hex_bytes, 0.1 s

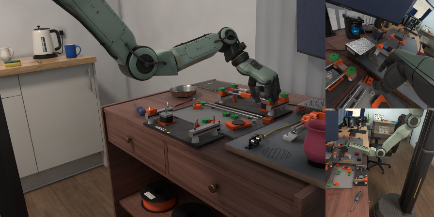R 352 311 1037, 16 97 18, 74 1 -68, 21, tips 19 28 148, 20 84 150, 8 53 89, -13 48 80. Base. Camera 412, -2 30 96, 100 6 0

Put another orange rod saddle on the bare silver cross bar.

81B80680D800800800D13800800800800800800800800800800800800800800800
